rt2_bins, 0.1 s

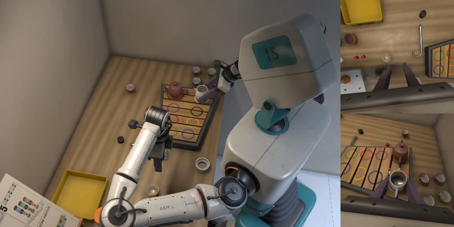R 448 -189 70, 52 28 -81, 49 -87 0, 57. L 330 220 137, 0 0 -100, 52 -86 0, 41. Base. Camera -95 645 1159, 41 -47 -78, -76 -65 -1

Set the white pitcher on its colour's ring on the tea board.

0 128 128 128 128 128 128 111 128 128 128 128 128 128 173 128 128 128
